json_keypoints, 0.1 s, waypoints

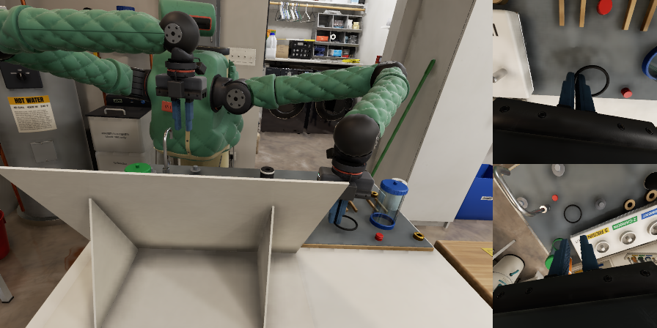R 549 226 1110, 0 0 -100, -8 100 0, 18. L 587 629 945, 0 0 -100, -9 100 0, 5. Base. Camera 1135 521 1314, -88 -19 -43, -24 97 6
{"right": {"points": [549.4, 226.0, 1230.4, 551.1, 207.2, 1110.4, 547.9, 244.9, 1110.5]}, "left": {"points": [586.3, 629.3, 1065.0, 585.4, 641.3, 945.0, 587.6, 616.8, 945.1]}, "base": [0.0, 0.0, 0.000]}

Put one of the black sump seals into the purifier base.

{"right": {"points": [549.5, 226.5, 1230.9, 551.2, 207.7, 1110.9, 548.1, 245.4, 1110.9]}, "left": {"points": [590.9, 600.9, 1099.1, 590.3, 610.8, 979.1, 591.9, 590.9, 979.1]}, "base": [0.4, 0.0, 0.000]}
